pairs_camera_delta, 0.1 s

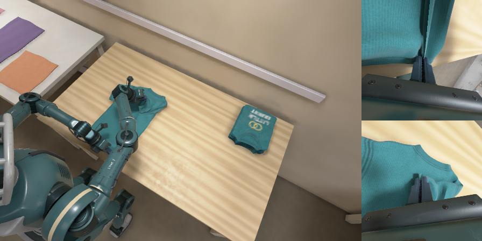R -215 -135 1200, 42 2 91, 89 -22 -41, 3. L -348 175 1047, 46 65 60, 72 12 -68, 3. Base. Camera 1844, 3 -46 -89

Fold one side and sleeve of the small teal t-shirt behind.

R: position x=-1 y=+0 z=+2 rotation rx=+0.1 ry=-0.1 rz=-0.7 grip=+2 | L: position x=+0 y=+1 z=+0 rotation rx=-0.4 ry=-0.1 rz=+0.1 grip=+3 | base forward=+0 left=+0 turn_left=+0.0
